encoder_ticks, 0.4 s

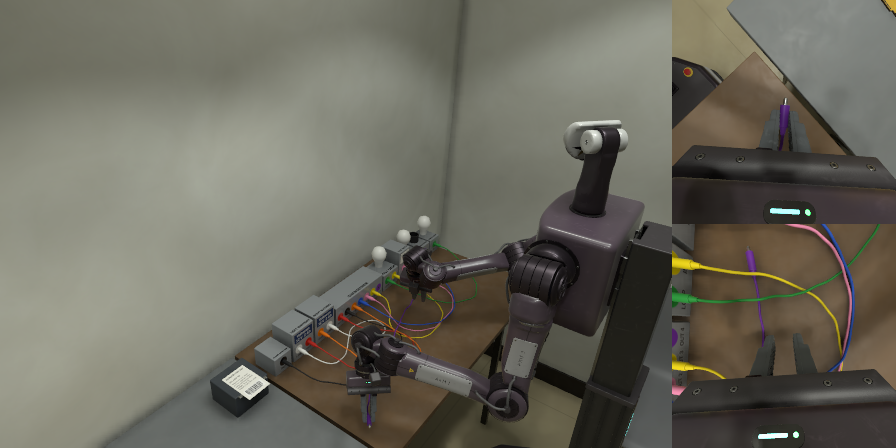R joints 36 4 -58 68 60 -109 65, 533 -93 62, 7 -33 -94, -98 -21 0, 22. L joints -4 11 22 102 -21 -110 131, 365 433 51, -23 25 -94, 73 68 0, 11. Torso joints 753. Base. Camera -183 1227 1132, 56 -68 -47, -77 -63 -1
2463,2094,1383,2827,2736,808,2790,22,2003,2169,2293,3209,1814,793,3538,11,753,0,0,2048

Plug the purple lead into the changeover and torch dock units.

2472,2056,1424,2769,2716,849,2774,22,2022,2200,2387,3191,1772,822,3384,0,753,0,0,2048
